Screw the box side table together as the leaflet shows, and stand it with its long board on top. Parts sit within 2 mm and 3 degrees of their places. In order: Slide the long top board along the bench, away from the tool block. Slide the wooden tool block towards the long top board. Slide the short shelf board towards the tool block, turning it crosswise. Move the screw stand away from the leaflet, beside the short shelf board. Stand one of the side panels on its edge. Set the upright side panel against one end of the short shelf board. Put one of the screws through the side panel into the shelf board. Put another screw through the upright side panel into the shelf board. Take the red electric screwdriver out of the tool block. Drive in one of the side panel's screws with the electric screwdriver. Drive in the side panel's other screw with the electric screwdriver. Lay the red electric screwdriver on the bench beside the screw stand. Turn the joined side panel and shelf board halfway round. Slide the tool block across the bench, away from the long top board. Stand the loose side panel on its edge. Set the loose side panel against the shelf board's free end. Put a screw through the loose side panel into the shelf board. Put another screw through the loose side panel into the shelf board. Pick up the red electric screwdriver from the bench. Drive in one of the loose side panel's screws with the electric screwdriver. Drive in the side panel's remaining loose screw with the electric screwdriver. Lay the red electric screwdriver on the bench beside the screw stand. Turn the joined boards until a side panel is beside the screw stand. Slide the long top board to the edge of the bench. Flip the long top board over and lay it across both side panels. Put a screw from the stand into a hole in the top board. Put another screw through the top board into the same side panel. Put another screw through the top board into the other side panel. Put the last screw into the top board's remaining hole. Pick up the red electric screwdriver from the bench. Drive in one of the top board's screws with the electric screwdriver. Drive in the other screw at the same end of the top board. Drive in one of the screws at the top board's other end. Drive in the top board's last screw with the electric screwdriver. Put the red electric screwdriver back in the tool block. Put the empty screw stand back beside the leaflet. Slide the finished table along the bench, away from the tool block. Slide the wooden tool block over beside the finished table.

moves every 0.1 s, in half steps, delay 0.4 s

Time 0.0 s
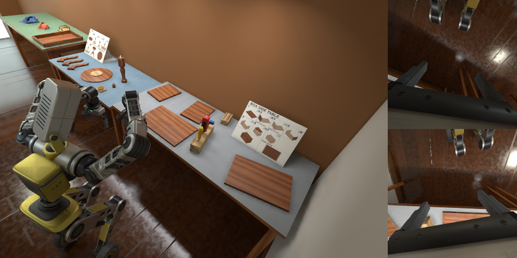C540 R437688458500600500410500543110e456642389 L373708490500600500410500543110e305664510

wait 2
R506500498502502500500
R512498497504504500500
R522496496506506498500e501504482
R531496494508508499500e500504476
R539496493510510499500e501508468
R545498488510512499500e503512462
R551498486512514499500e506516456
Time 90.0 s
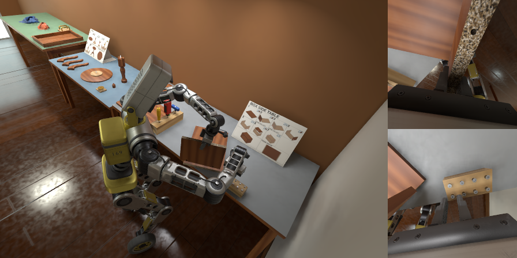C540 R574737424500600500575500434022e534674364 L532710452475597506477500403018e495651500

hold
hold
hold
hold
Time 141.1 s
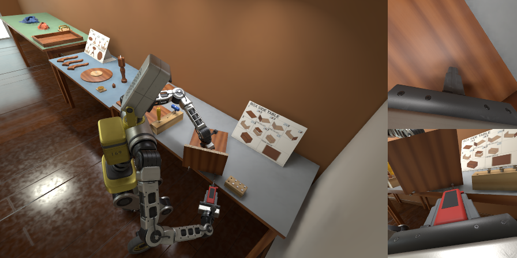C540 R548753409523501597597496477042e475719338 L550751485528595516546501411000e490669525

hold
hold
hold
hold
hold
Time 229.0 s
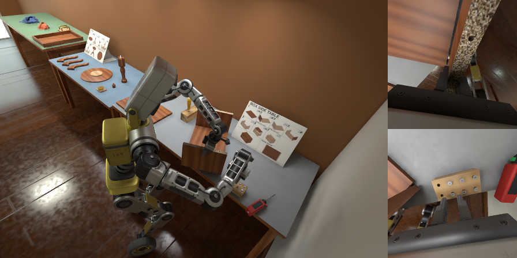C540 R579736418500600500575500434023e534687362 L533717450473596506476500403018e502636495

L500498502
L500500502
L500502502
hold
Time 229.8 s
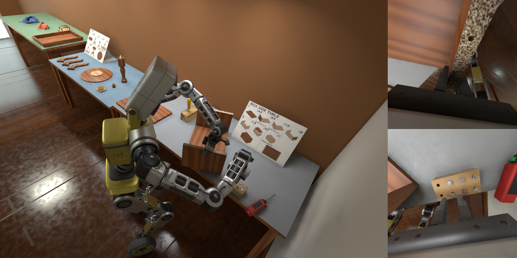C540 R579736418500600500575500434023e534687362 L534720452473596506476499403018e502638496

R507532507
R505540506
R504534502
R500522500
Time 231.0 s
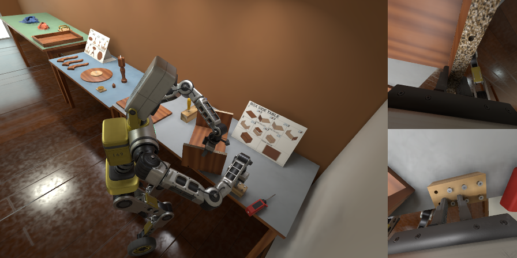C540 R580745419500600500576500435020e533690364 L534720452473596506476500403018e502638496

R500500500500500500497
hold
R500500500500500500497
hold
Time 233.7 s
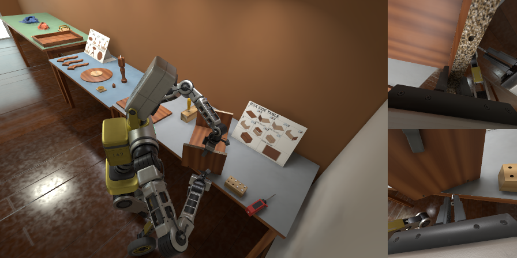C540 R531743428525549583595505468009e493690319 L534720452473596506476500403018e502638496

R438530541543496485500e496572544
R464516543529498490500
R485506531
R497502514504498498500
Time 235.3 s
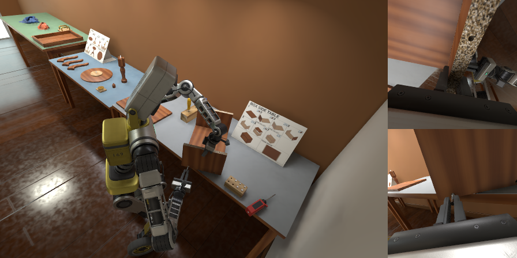C540 R511753446524500597597500476009e488715333 L534720452473596506476500403018e502638496

hold
hold
hold
hold
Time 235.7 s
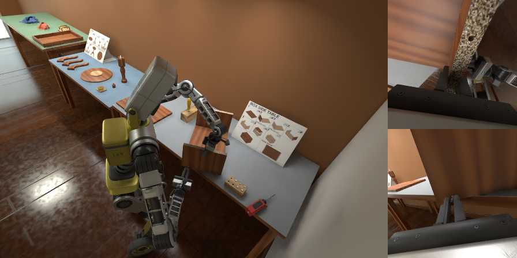C540 R512753449524500597597500476009e489716334 L534720452473596506476500403018e502638496

hold
R497500490
R498498476498500502500
R510492455487502507500
R527486438475502512500
R551474440462504519500
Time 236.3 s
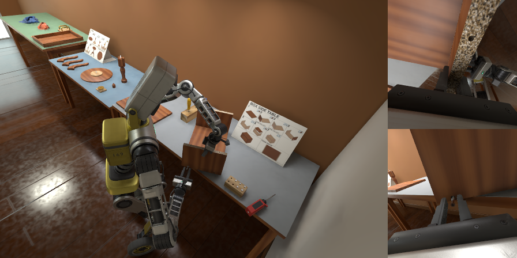C540 R512753449524500597597500476023e489716334 L534720452473596506476500403018e502638496

R572464450454506524500
R582460458452508526500
R585460465452508526500
R587460471454510528500e544462504
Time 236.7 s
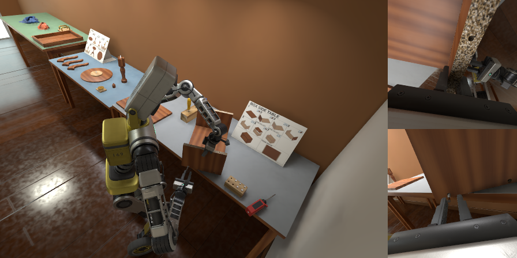C540 R516751438525514596597503475023e490703324 L534720452473596506476500403018e502638496

R590462475454512528500
R594466480454514526500
R595468486452516524500
R597474490450516524500
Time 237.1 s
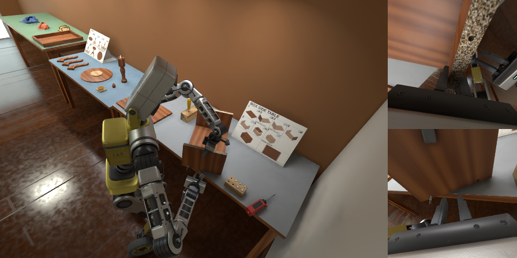C540 R533742430523551583594512467023e497691321 L534720452473596506476500403018e502638496

R599480492448516524500
R601490494446516524500
R598502498444514522500
R588516499446512518500
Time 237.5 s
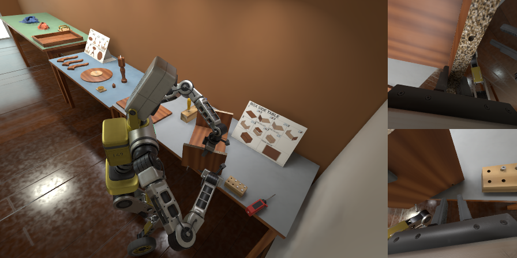C540 R554735426518579559586516452023e512694333 L534720452473596506476500403018e502638496

R578526498451508516500
R560524497461506511500
R530514496478502504500
hold
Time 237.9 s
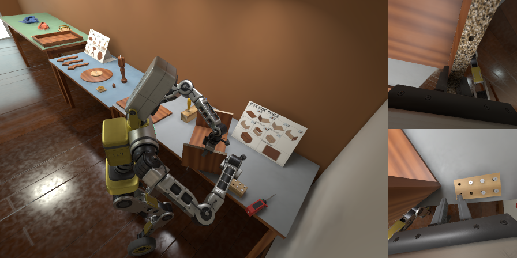C540 R575733425507597523578509438023e531692358 L534720452473596506476500403018e502638496

hold
hold
hold
hold
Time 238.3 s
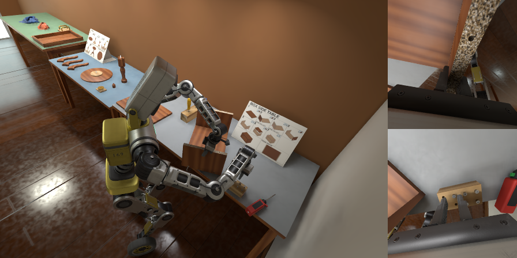C540 R585736425500600500576500435023e536688372 L534720452473596506476500403018e502638496

R500504498
hold
hold
hold
R500514500
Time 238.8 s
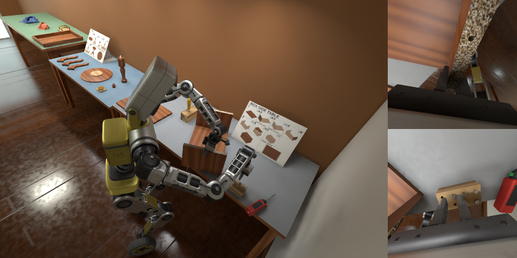C540 R585737425500600500576500435023e536688372 L534720452473596506476500403018e502638496

R500530500
R498538502
R500534502
R500522500
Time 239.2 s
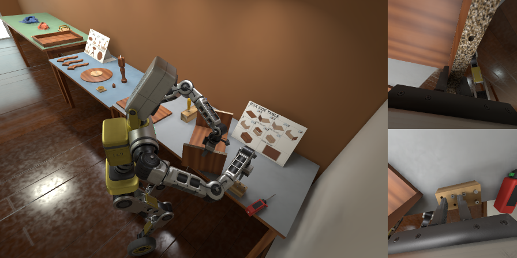C540 R585737425500600500576500435023e536689372 L534720452473596506476500403018e502638496

hold
R500500500
R500500500500500500497
hold
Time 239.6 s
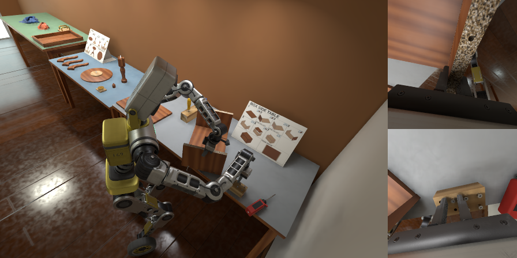C540 R585745425500600500576500435023e535692372 L534720452473596506476500403018e502638496

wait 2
R500500500500500500497
hold
R500500500500500500497
hold
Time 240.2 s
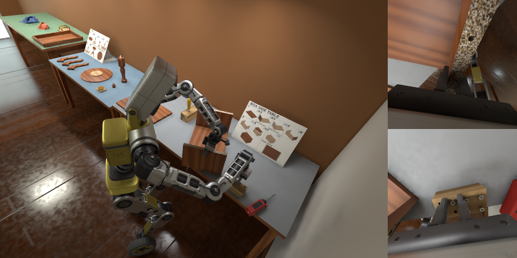C540 R584745425500600500576500435020e535692372 L534720452473596506476500403018e502638496

R500500500500500500497
hold
R500500500500500500497
hold
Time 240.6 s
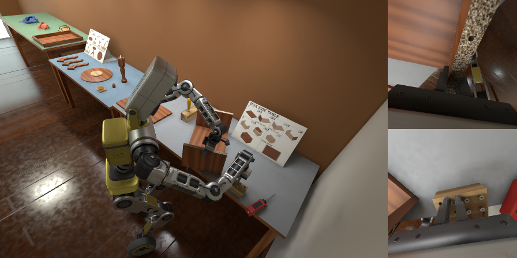C540 R584745425500600500576500435014e535692372 L534720452473596506476500403018e502638496

hold
hold
hold
hold
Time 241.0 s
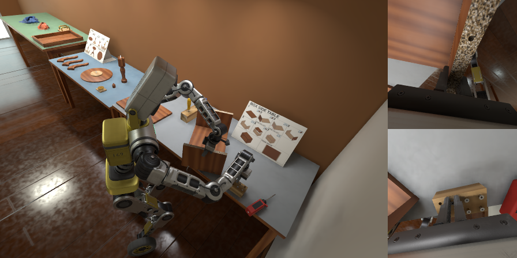C540 R584745425500600500576500435009e535692372 L534720452473596506476500403018e502638496

hold
Re496514506
Re491526511
R500500500e489530513
Re491528515
R500486500
R500468500
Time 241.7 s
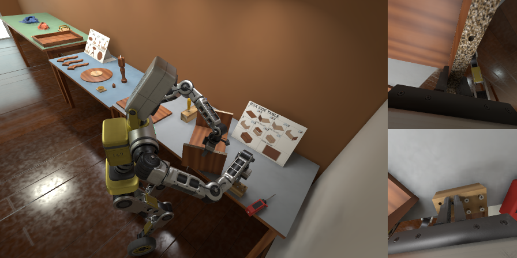C540 R584745425500600500576500435009e534694373 L534720452473596506476500403018e502638496

R498442500
R496426500502500498500
R484424497513496491500
R467436491528492478500
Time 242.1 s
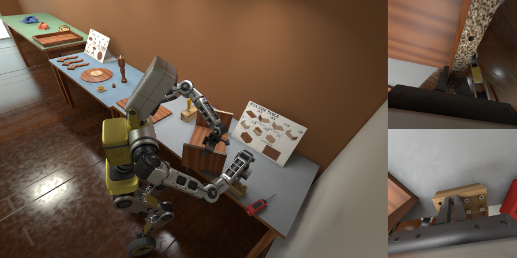C540 R585743425500600500576500435009e533697375 L534720452473596506476500403018e502638496

R453448484537488469500
R449456480539484463500
R452470478541482459500
R451488480542480457500
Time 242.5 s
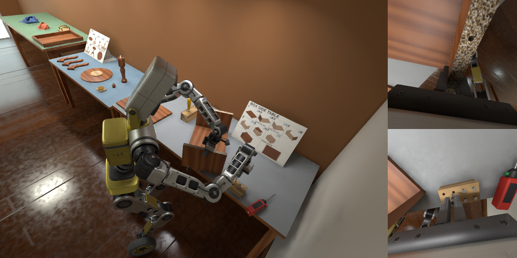C540 R582728424505600507577500437009e532695366 L534720452473596506476499403018e502638496

R451506486541478459500
R452524494541478463500
R452536502543478467500
R451548510546478474500
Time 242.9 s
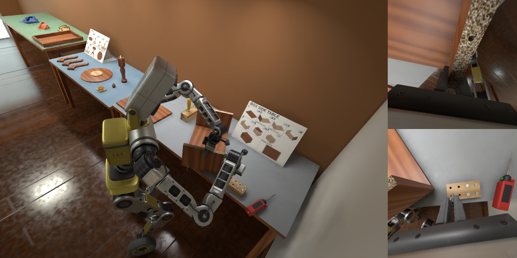C540 R572720420530588537583494445009e516699340 L534720452473596506476500403018e502638496

R453558514548478480500e435492465
R467554511541484485500e457510486
R481544509531490492500e467536505
R487536511524492496500e458568523
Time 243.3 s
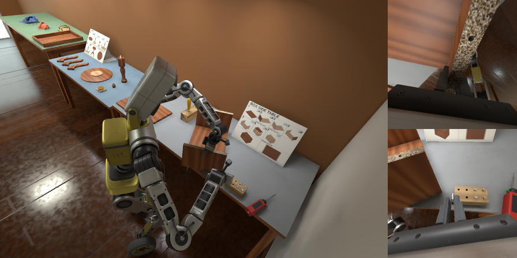C540 R561726419542562566589486456009e495696322 L534720452473596506476500403018e502638496

R487534511524490496500
R485538511526488496500
R485556517536484497500e443604582
R486570525546480498500e463602607
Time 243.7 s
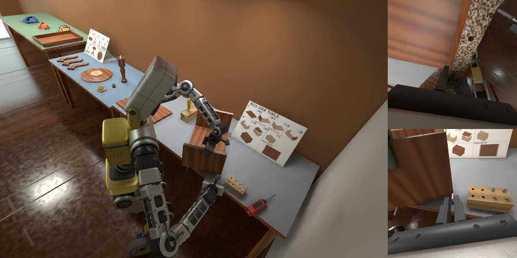C540 R555737421538538584592490462009e486703323 L534720452473596506476500403018e502638496

R491554533540484497500
R499530538524490498500
R502514526
R501506510502500500500
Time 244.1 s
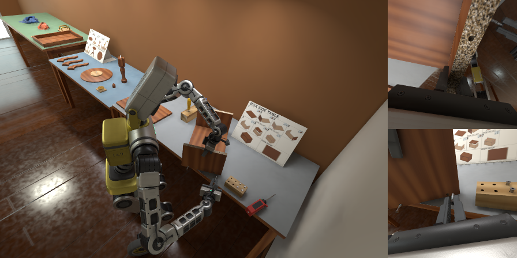C540 R552745424532520593595495469009e476720333 L534720452473596506476500403018e502638496

R500502500500500500500
hold
hold
hold
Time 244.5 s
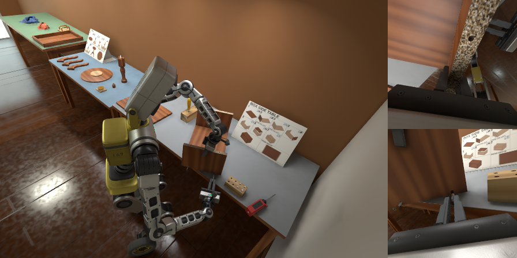C540 R552753431524500597597500476009e476731349 L534720452473596506476500403018e502638496

hold
R498498500
hold
R500498500
hold
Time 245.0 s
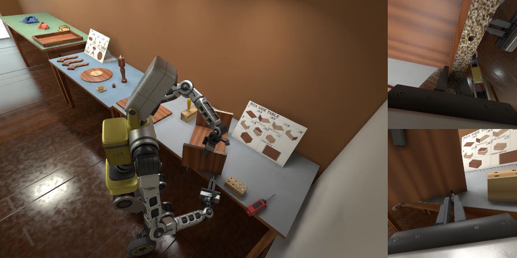C540 R552754430524500597597500476009e476731349 L534720452473596506476500403018e502638496

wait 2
R501500508
R503500514
R503500518
R505500518
R504500520
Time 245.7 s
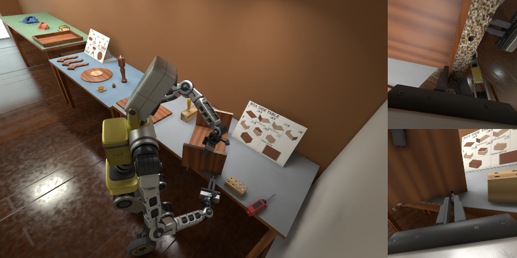C540 R551753431524500597597500476009e476731349 L534720452473596506476500403018e502638496

R504500522
R504500520
R505500516
R503500510
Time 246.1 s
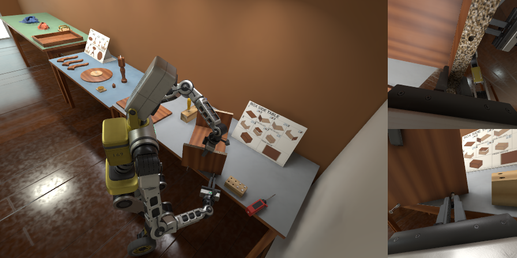C540 R552753434524500597597500476009e478732351 L534720452473596506476500403018e502638496

R502500506500500500514
hold
hold
hold
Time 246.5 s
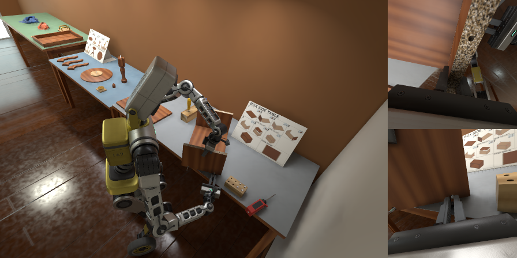C540 R553753439524500597597500476009e479733353 L534720452473596506476500403018e502638496

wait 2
R497500490 L500502500500500500524
R494498475498502500504 L500500500500500500527
R491490463488510503500 L498490500
R489480459477520508507 L498478500
